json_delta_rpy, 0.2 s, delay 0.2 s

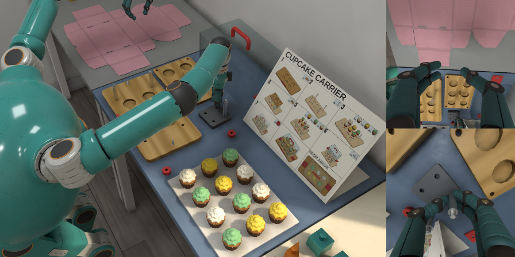R 648 -64 55, 0 1 -100, 56 83 1, 5, tips 0 -11 146, 12 12 147, -12 10 147. L 576 399 201, -1 0 -100, 100 0 -1, 37, tips 0 28 146, 12 -26 147, -12 -26 147. Base. Camera 27 -941 1044, 35 59 -73, 86 -52 -1

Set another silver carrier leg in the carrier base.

{"right": {"grip": 0.00, "thumb": {"thumb_x": 0.0, "thumb_y": 4.9, "thumb_z": -1.2}, "index": {"index_x": 0.0, "index_y": -4.5, "index_z": -0.9}, "middle": {"middle_x": 0.0, "middle_y": 0.1, "middle_z": -0.9}}}
